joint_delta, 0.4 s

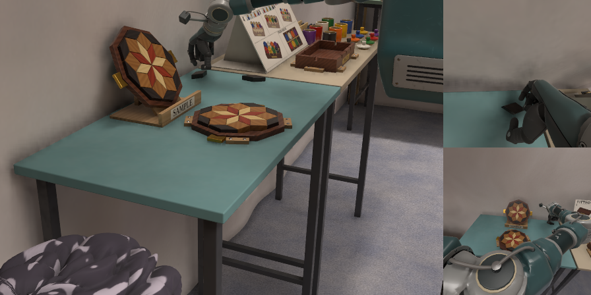R joints 84 50 -100 57 63 -52 59, 695 -454 27, 0 1 -100, 79 -62 -1, 24, tips 17 19 106, 17 74 107, 6 43 74, -10 41 66, -21 39 60. Torso joints 650. Base. Camera -24 1041 479, 37 -85 -39, -92 -40 1

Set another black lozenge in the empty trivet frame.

R486486505459506520483499t499500500i500501500m500500500r500500500l499500499 B500500500
